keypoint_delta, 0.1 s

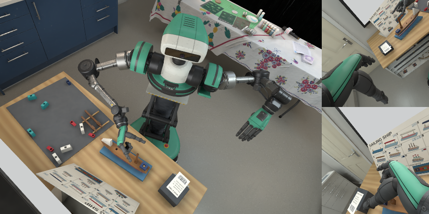R 42 916 373, 81 31 -49, -52 3 -85, 69, tips 15 -10 123, 15 104 124, 6 44 74, -10 40 66, -21 40 59. L 558 783 471, 0 100 0, 70 -1 72, 96, tips 15 12 123, 21 -106 124, 4 -106 125, -13 -107 122, -28 -104 102. Base. Camera 1146, 14 81 57, 98 -17 0

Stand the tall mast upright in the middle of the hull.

R465496508484515481504514518t501515501i500483501m500500500r500501499l500500500 L500500500 B500500500
